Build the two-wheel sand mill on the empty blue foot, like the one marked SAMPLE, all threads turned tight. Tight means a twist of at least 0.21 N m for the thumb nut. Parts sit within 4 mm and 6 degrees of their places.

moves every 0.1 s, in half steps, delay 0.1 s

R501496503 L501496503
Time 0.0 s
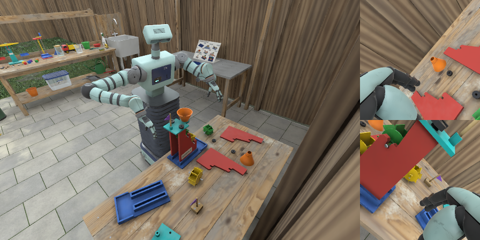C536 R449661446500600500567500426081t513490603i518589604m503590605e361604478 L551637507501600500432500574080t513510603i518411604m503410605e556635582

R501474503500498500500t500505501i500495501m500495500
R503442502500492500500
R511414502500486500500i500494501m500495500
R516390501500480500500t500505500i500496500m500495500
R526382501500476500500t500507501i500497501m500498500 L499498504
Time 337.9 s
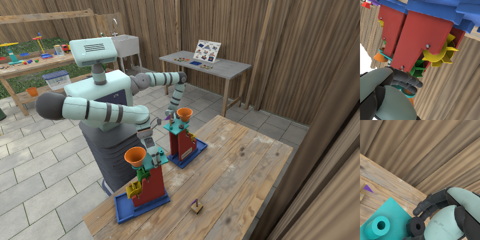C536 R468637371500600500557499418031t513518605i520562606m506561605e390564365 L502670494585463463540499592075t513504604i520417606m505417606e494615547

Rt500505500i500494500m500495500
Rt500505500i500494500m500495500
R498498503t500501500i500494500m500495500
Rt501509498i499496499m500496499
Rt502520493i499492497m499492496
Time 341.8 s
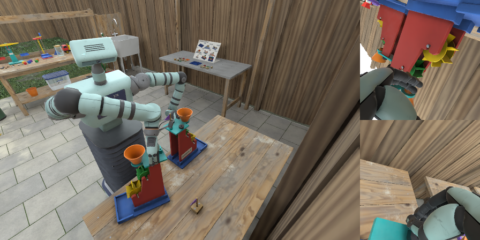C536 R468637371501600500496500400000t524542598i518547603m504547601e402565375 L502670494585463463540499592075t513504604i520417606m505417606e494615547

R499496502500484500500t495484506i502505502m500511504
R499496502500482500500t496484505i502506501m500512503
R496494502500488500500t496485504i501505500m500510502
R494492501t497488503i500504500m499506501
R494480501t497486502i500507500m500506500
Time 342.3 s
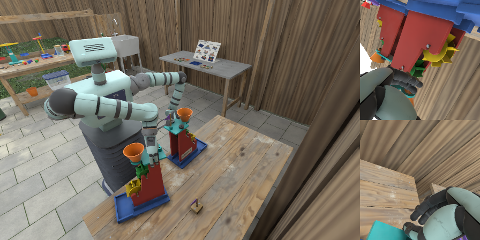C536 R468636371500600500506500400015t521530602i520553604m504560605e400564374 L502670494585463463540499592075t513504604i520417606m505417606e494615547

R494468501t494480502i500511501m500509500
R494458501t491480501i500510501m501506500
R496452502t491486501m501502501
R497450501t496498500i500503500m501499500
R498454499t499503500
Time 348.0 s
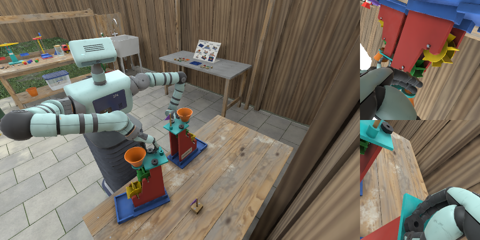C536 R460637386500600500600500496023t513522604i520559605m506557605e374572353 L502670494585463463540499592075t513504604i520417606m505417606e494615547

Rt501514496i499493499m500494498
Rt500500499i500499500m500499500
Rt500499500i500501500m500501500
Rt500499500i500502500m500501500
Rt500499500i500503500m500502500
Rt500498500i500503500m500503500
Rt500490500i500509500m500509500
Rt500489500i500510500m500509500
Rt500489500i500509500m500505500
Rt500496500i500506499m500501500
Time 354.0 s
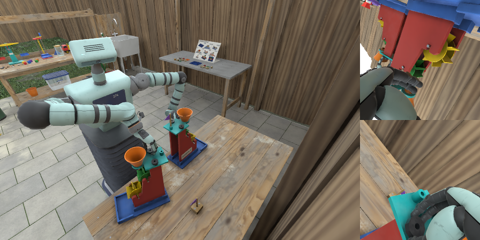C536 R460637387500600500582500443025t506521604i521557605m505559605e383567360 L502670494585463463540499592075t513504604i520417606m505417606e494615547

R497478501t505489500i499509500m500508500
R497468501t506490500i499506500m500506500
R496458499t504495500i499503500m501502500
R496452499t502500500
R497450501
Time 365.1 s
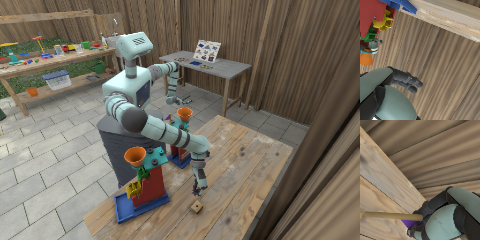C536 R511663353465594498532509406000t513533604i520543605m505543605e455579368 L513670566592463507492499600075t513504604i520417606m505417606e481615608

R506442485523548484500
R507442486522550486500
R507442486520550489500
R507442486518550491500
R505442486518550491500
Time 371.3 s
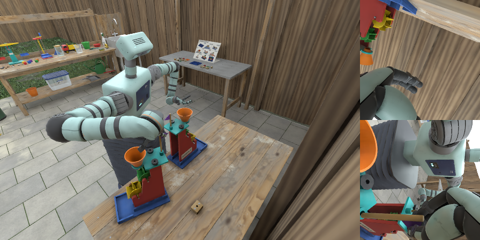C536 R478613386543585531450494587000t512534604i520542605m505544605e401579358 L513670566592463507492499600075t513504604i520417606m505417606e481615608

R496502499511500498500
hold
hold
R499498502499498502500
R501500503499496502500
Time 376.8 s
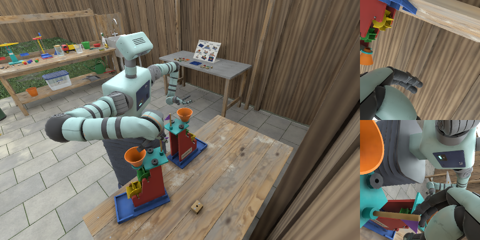C536 R478619386543588520457500590022t513522604i520556605m506556606e400579358 L513670566592463507492499600075t513504604i520417606m505417606e481615608

hold
Rt500503500i500498500m500496499
Rt500505500i500496500m500494499
Ri500496500m500495500
Rt500504500i500495500m500496500
Rt500503500i500495500m500496500
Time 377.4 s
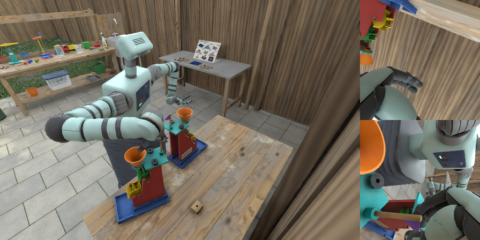C536 R478619386543588520457500590012t513527604i520552605m506551605e400579358 L513670566592463507492499600075t513504604i520417606m505417606e481615608

Rt500503500i500495500m500495500
Rt500503500i500495500m500495500
Rt500504500i500495500m500495500
Rt500504500i500495500m500495500
Rt500504500i500495500
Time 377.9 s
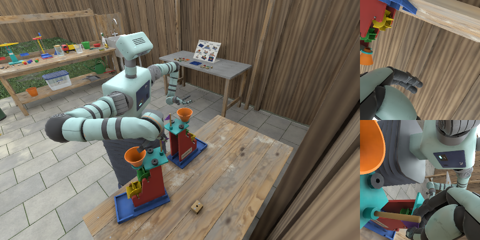C536 R478619386543588520457500590000t513531604i520545606m506544605e400579358 L513670566592463507492499600075t513504604i520417606m505417606e481615608

Rt500501500i500497500m500499500
Rt500504499i499498499m499498499
Rt501509496i498496497m499496497
Rt501513495i498495497m499495497
hold
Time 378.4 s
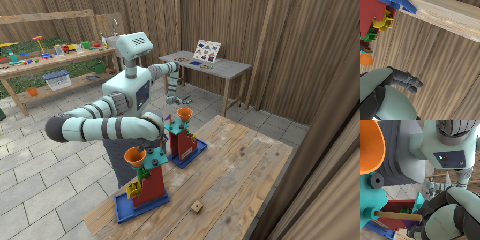C536 R478619386543588520457500590000t513533604i520543605m505542605e400579358 L513670566592463507492499600075t513504604i520417606m505417606e481615608

Rm499494497
Ri499494498
hold
hold
R498498499
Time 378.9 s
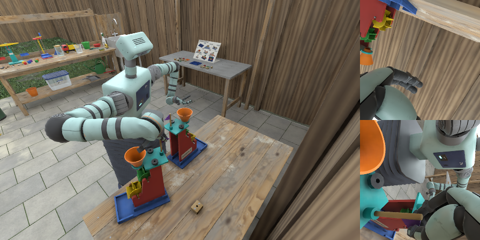C536 R478619386543588520457500590000t513533604i520543605m504542605e400579358 L513670566592463507492499600075t513504604i520417606m505417606e481615608

R498500499t501508497i499496498m500496498
Rt500503499i500499499m500499499
Rt500499500i500501500m500501500
Rt500499500i500502500m500502500
Rt500498500i500502500m500502500
Rt500498500i500503500m500502500
Rt500494500i500507500m500507500
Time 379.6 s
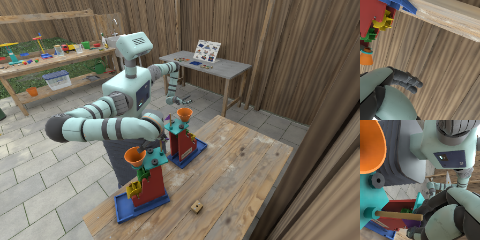C536 R478619385543588520457500590002t512531604i520545605m505544605e400579358 L513670566592463507492499600075t513504604i520417606m505417606e481615608

Rt500491500i500511500m500511500
Rt500493500
Rm501507500
hold
hold
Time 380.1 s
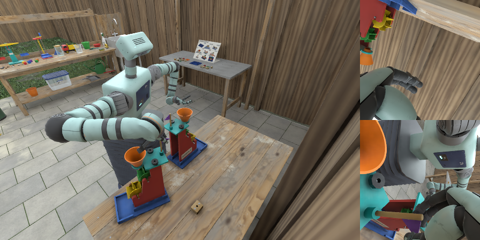C536 R478619385543588520457500590021t512523604i520556605m505556605e400579358 L513670566592463507492499600075t513504604i520417606m505417606e481615608

hold
hold
R498496503500492500500
R498496503500486500500t500502500i500498500m500498500
R497498501500490500500t500505500i500496500m500496500
hold
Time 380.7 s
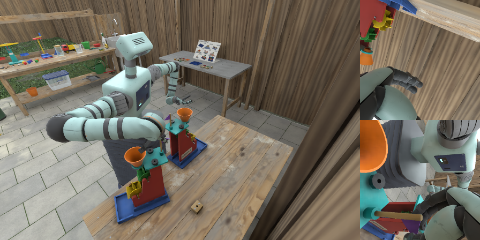C536 R478619386541588523452500588020t512523604i520556605m506556605e402579358 L513670566592463507492499600075t513504604i520417606m505417606e481615608

Ri500496500m500496500
Rt500503500i500496500m500496500
Rt500503500i500496500m500496500
Rt500503500i500495500m500496500
Rt500503500i500495500m500496500
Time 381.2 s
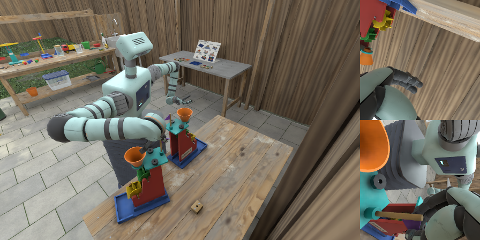C536 R478619386541588523451500587008t513529604i520549605m506549605e402579358 L513670566592463507492499600075t513504604i520417606m505417606e481615608

Rt500503500i500495500m500496500
Rt500503500i499495500m500496500
Rt500504500i499495500m500496500
Rt500504500m500496500
Rt500502499i500498499m500500499
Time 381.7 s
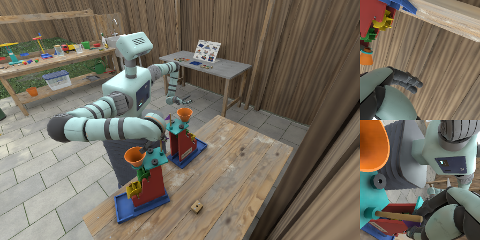C536 R478619386541588523451500587000t513532605i520544606m506544605e402579358 L513670566592463507492499600075t513504604i520417606m505417606e481615608

Rt501506497i499497498m499498498
Rt501511495i498495497m499496497
Rt501512495
Rt501513496m500496499
R499498502
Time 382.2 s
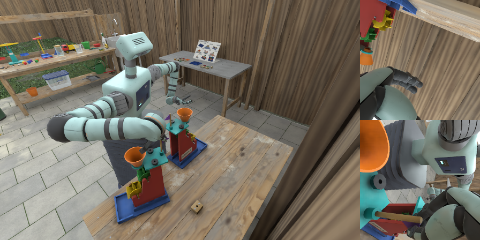C536 R478619386541588523451500587000t513532604i519542605m505543604e402579358 L513670566592463507492499600075t513504604i520417606m505417606e481615608

Rt501509497i500497499m500497499
Rt500503499i500499500m500499499
Rt500499499i500501500m500501499
Rt500499500m500502500
Rt500498500i500502501m500503500
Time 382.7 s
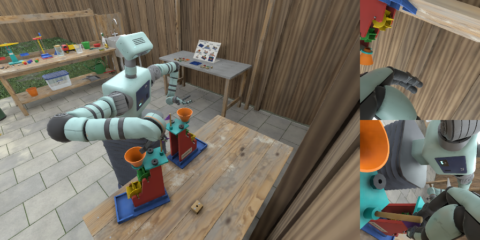C536 R478619386541588523451500587000t512531604i519542606m505543604e402579358 L513670566592463507492499600075t513504604i520417606m505417606e481615608

Rt500498500i500504501m500503500
Rt500495500i500508501m500506501
Rt500490500i500514499m500510501
Rt500492500i500515500m500509501
R497498501t500496500i501509498
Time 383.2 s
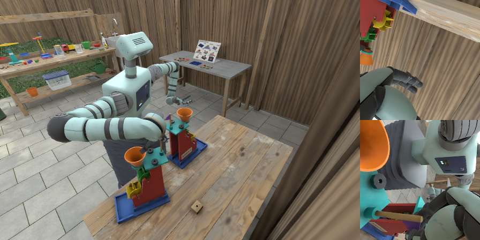C536 R478619386541588523451500587018t512522604i519552606m505553605e402579358 L513670566592463507492499600075t513504604i520417606m505417606e481615608

Rm500503500
Ri501501500
hold
hold
R497492501
R497484501
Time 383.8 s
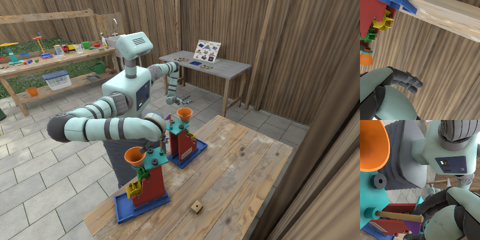C536 R478619386541588523451500587023t512521604i520557606m505556605e402579358 L513670566592463507492499600075t513504604i520417606m505417606e481615608

R497472501
R499460502
R499450502
R498444496t500498500i500503500m500503500
R497448473t500492500i500508500m500509500
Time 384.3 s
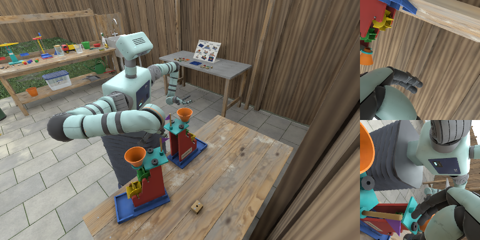C536 R478606385541588523451500587025t512521604i520558606m505558605e402578358 L513670566592463507492499600075t513504604i520417606m505417606e481615608

R496454449t500487500i500513499m500514500
R495450426500498500500t500483500i500517499m500517500
R494442413i500512500
R496450424i500507500
R497462444
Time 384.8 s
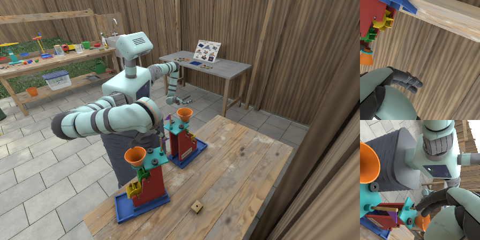C536 R477594367541588524450500587059t512504604i520576605m505576605e408576358 L513670566592463507492499600075t513504604i520417606m505417606e481615608

R496478471
hold
R497496501
hold
hold
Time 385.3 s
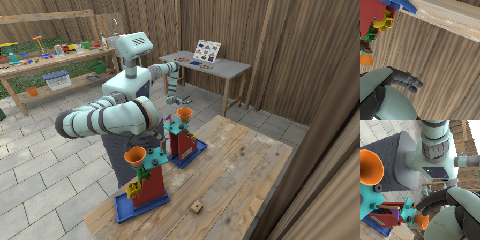C536 R477592363541588523451500587061t512502604i520576605m505576605e410575358 L513670566592463507492499600075t513504604i520417606m505417606e481615608

hold
hold
hold
hold
hold
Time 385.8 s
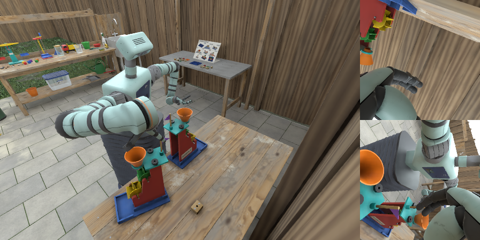C536 R477592363541588523451500587061t512502604i520576605m505576605e410575358 L513670566592463507492499600075t513504604i520417606m505417606e481615608

done
